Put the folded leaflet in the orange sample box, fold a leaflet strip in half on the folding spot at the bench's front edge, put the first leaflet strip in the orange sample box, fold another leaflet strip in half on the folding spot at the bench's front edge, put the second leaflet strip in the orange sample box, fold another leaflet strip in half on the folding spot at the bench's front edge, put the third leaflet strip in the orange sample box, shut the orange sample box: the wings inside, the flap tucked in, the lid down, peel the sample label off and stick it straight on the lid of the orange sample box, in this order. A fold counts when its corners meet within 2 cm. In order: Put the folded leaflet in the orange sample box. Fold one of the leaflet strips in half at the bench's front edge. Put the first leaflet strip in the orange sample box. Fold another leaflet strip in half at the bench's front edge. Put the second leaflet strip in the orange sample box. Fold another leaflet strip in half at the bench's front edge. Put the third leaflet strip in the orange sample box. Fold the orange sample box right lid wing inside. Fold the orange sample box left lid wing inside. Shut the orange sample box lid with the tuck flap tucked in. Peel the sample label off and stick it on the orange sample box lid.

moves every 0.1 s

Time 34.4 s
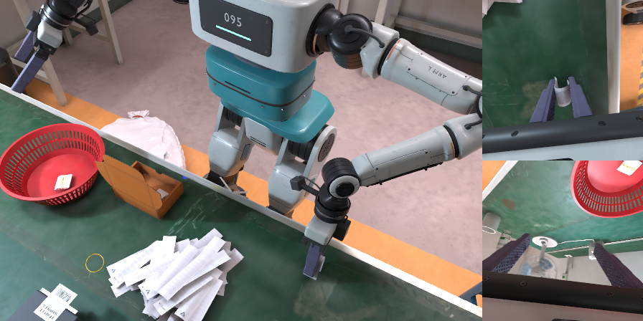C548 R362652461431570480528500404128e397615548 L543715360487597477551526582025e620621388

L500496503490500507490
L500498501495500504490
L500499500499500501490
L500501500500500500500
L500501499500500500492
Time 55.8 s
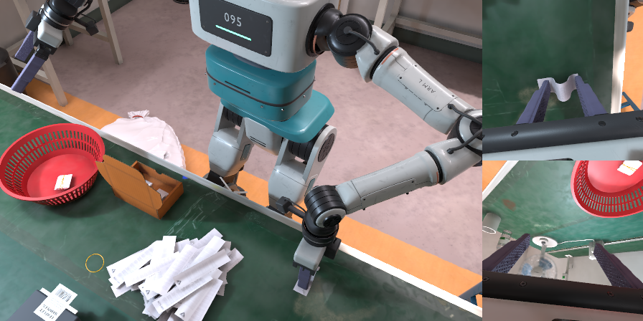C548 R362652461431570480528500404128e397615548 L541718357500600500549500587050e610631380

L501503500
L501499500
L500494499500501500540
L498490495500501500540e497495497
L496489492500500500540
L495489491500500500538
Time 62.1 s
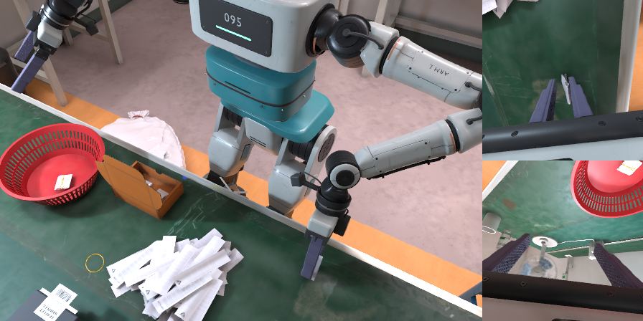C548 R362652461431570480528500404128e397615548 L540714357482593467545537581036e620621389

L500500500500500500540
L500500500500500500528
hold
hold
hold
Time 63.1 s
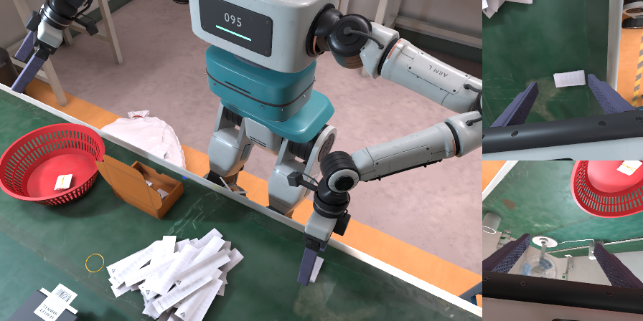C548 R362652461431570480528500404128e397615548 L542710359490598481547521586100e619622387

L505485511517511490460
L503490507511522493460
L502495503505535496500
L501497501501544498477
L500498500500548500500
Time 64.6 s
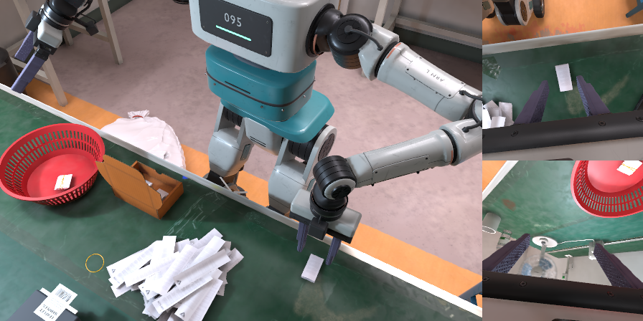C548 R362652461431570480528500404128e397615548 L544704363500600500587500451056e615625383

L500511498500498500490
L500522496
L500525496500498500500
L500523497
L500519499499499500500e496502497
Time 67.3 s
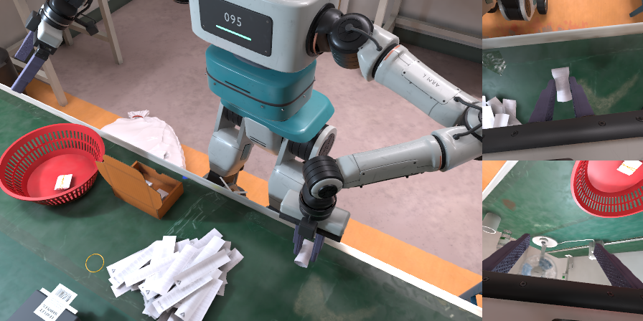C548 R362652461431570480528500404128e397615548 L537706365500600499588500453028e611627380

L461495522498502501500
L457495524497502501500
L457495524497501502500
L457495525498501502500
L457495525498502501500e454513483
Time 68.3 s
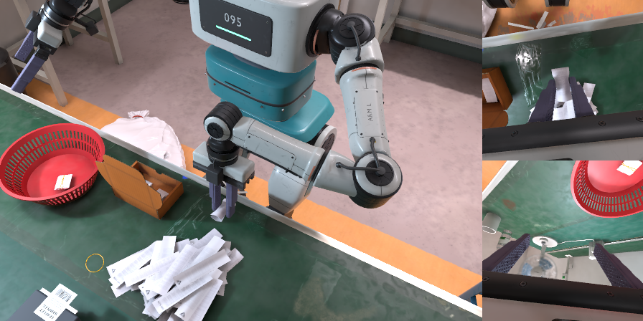C548 R362652461431570480528500404128e397615548 L492701390496600491586499449028e563644366

L456498522
L456499523500501501500
L456499523
L456499522e454491511
L456500522e455488514
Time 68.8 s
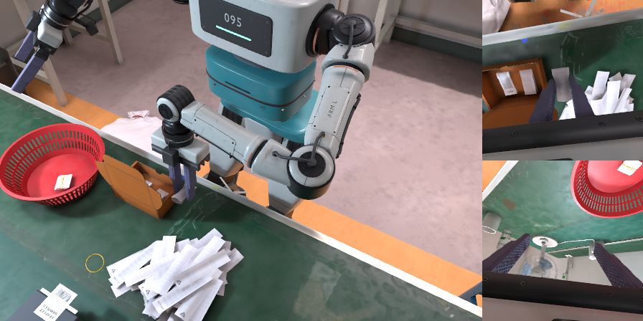C548 R362652461431570480528500404128e397615548 L467700402496600491586499448028e534644371

L456500522
L458500522
L467499517
L477499511
L488500506
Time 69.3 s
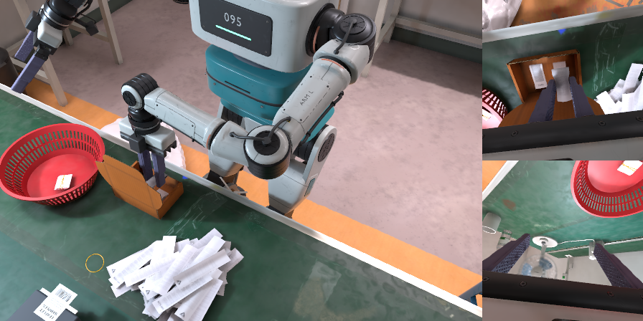C548 R362652461431570480528500404128e397615548 L447700413496600491586499448028e515641381

hold
hold
L500500500500500501500
L500502500
L501510499500499500500
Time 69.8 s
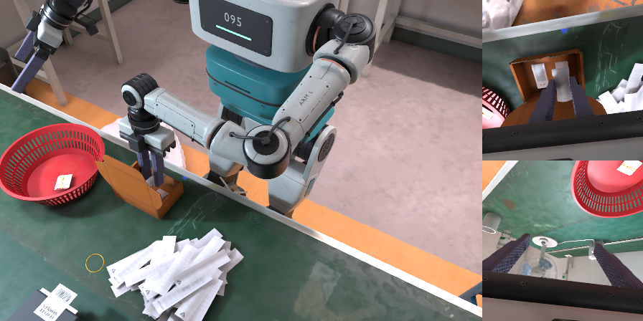C548 R362652461431570480528500404128e397615548 L447701413495599491586500449028e515641381

L501518499
L500522499
L500522499
L499521498
L499518498500500500512
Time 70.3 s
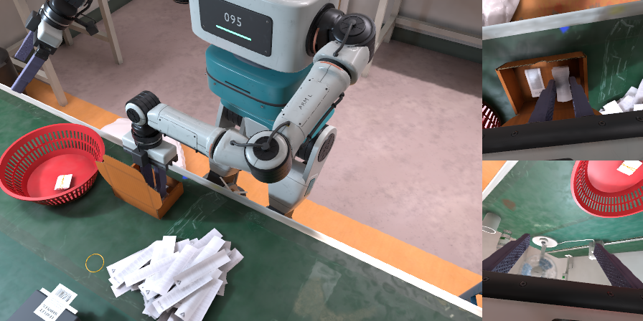C548 R362652461431570480528500404128e397615548 L447713412495599491586500449028e516645382

L499511499
hold
hold
L500497501
L501485502
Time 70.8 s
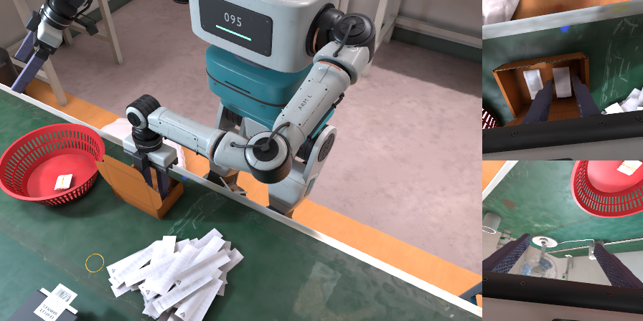C548 R362652461431570480528500404128e397615548 L447713412495599491586500449040e516646383

L503473502e500492496
L511465499e505490491
L520463494501499500508
L532476484501500499500
L541491475502500498500
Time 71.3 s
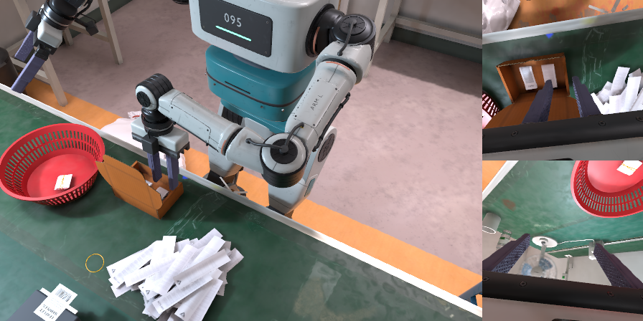C548 R362652461431570480528500404128e397615548 L458698408495600492586500449040e522641376

L542499469
L537501464502500498500
L523502457502500498500
L508502451503499498500
L496502448503499498500
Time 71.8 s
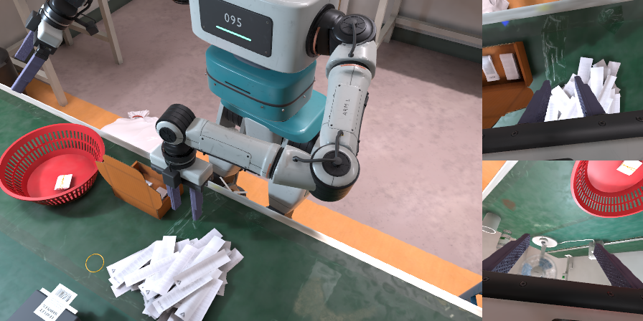C548 R362652461431570480528500404128e397615548 L470698385498600497587501450048e543639367

L490503449502499498500
L488503449501499498500
L488502451501500499500
L490502460501500500500
L492502472
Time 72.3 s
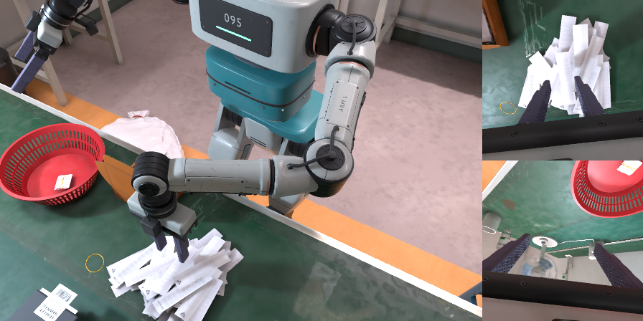C548 R362652461431570480528500404128e397615548 L465700360500600501587500451048e540636367

L495501486
L498500496499500500500
hold
hold
L505505508500499500493
L511510515
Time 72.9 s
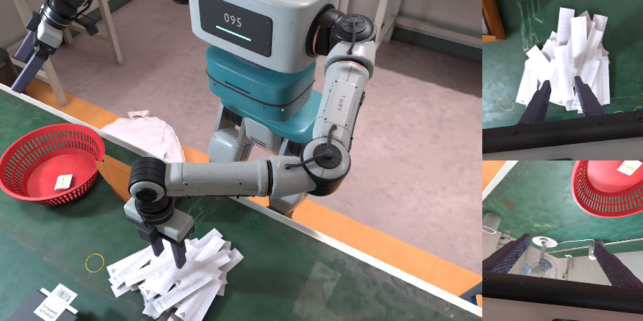C548 R362652461431570480528500404128e397615548 L465700359500600500587500451048e539636367

L514513519e514512499
L513513520e514513500
L511514519
L510515514
L506516508
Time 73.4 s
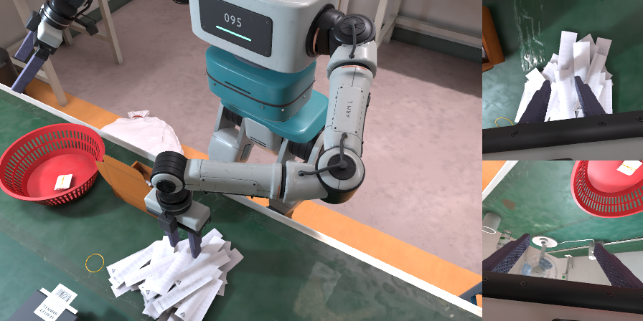C548 R362652461431570480528500404128e397615548 L471708369500600500587500451048e546641367

L502516503500499500500
L500515500
L500514500
L500508500
hold
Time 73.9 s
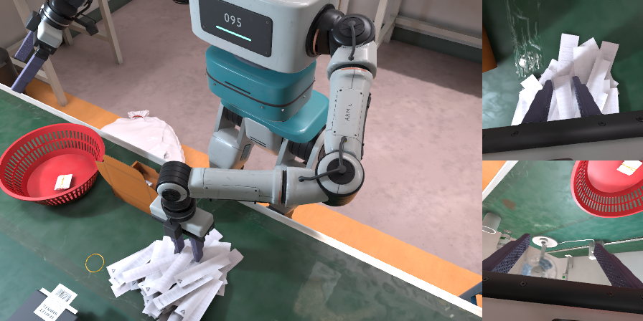C548 R362652461431570480528500404128e397615548 L472715369500600500588500452041e547645368

hold
L500500500500500500488
hold
hold
hold
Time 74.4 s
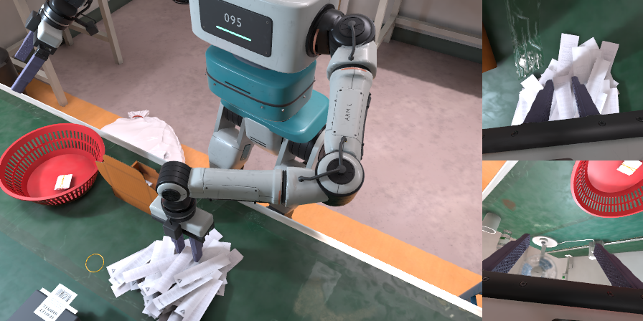C548 R362652461431570480528500404128e397615548 L472715369500600500588500452029e547645368

hold
hold
hold
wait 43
L500495500
L500486500
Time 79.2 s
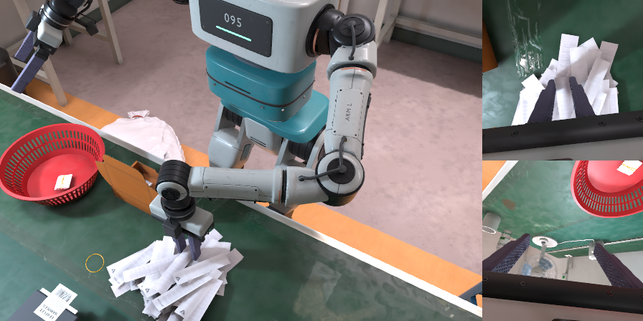C548 R362652461431570480528500404128e397615548 L472713369500600500588500452029e547644367

L500479500
L500476500
L500477500
L500479500
L500485500
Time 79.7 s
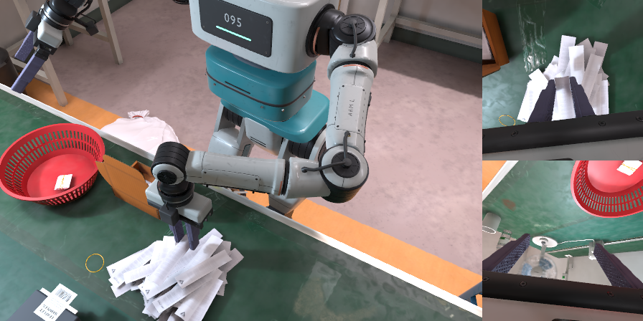C548 R362652461431570480528500404128e397615548 L472701369500600500588500452029e547639366

hold
L500499500
hold
hold
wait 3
L512500500
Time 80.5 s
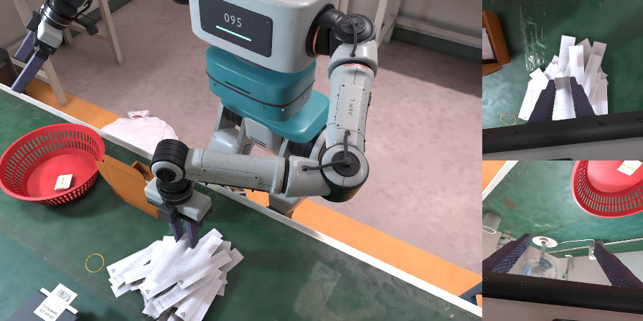C548 R362652461431570480528500404128e397615548 L472701369500600500588500452029e547638366

L525499499
L538499498500501500500
L546499498
L549498498
L549499498501501499500
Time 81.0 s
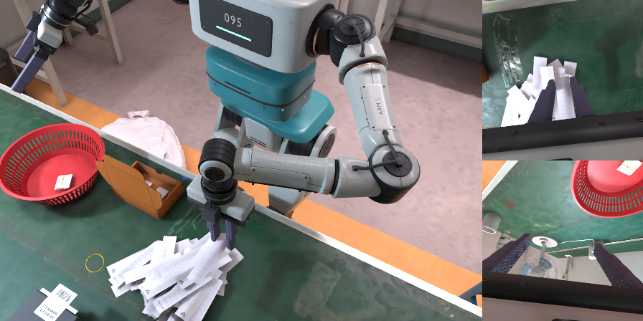C548 R362652461431570480528500404128e397615548 L495700368499600499587500451029e568637364

L549500498
L549502498
L549505499
L548508499
L548512498500501499500
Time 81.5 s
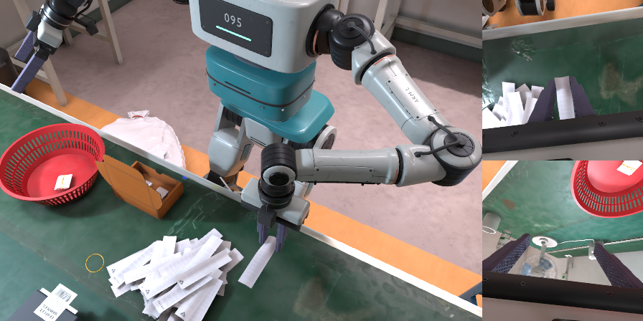C548 R362652461431570480528500404128e397615548 L522703368500600500587500450029e595633370

L547514498
L547515498
L545515498
L536518499
L525520499
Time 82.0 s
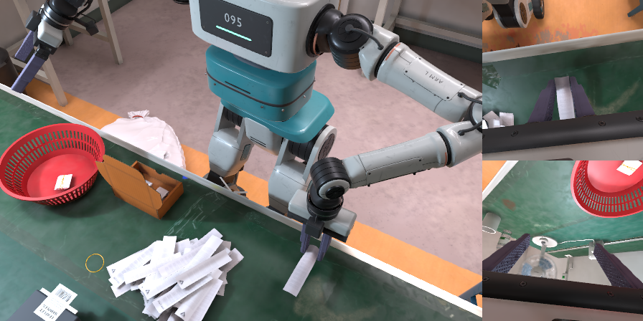C548 R362652461431570480528500404128e397615548 L545712367500600500586500450029e614625383

L513520499500500500500
L504518500500500500511
L500511501
hold
hold
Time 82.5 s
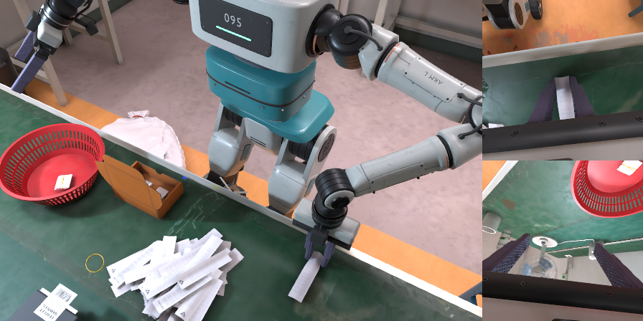C548 R362652461431570480528500404128e397615548 L547718367500600500586500450037e615625384

hold
hold
L500498499500500500530
L498493496
L495488491
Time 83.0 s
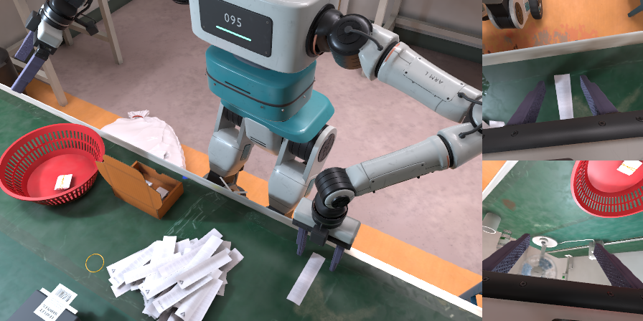C548 R362652461431570480528500404128e397615548 L546716366500600500586500450070e615625384

L490490484
L487494478
L487497478
L489498482
L494499490
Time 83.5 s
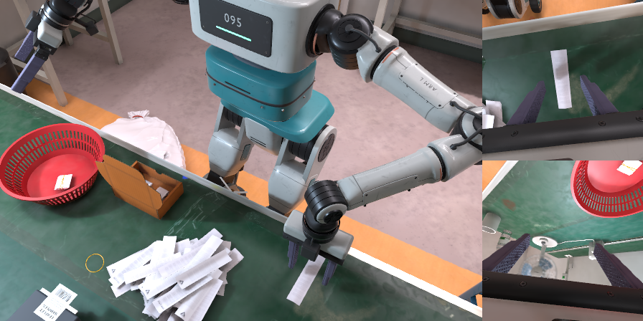C548 R362652461431570480528500404128e397615548 L540713355500600500586500450070e610629379

hold
hold
L500500500
L500500500500499500536
L500500500500495500500
L500501499500490500500
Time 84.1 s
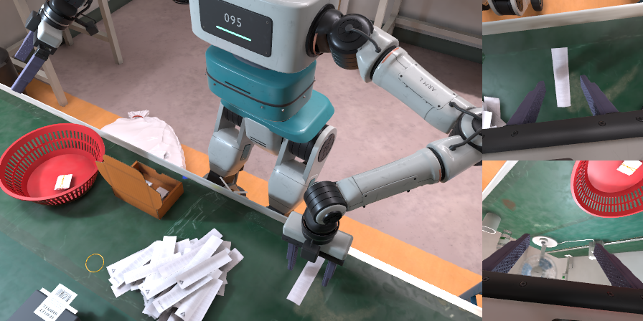C548 R362652461431570480528500404128e397615548 L540713355500600500588500452070e609629379

L499501499500482500500
L499501499500474500500
L499501499500467500500
L499501499500462500500
L499501499500459500500
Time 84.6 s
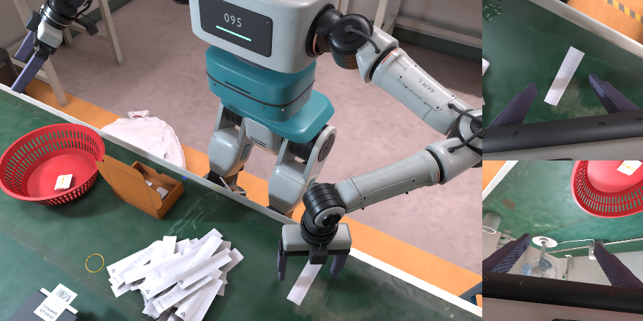C548 R362652461431570480528500404128e397615548 L539714355500600500599500511106e609630378

L499501499500458500500
L499502499500459500500e499499499
L499502499500460500500
L498501499500464500500
L499502499500471500500
